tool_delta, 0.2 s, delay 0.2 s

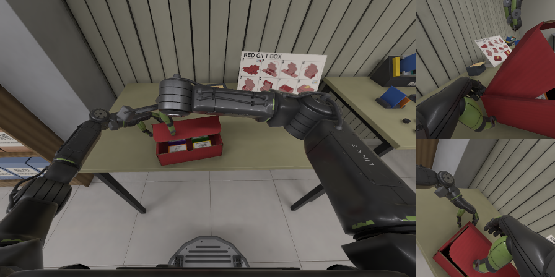R -132 346 374, -7 99 16, -40 -17 90, 71, tips 15 4 125, 21 90 125, 4 89 125, -13 90 122, -28 92 108. L -227 496 487, 54 84 0, -60 39 -70, 50, tips 15 -14 125, 21 -79 126, 4 -79 125, -13 -80 122, -27 -82 109. Base. Head 0 49. Camera 1332, 0 75 66, 100 0 0

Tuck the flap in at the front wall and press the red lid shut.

R499506532497500499499t500501500i500500500m500500500r500500500l500500500 L500500500500500500499t500500500i500501499m500500500r500500500l500500500 B500500500 E501500
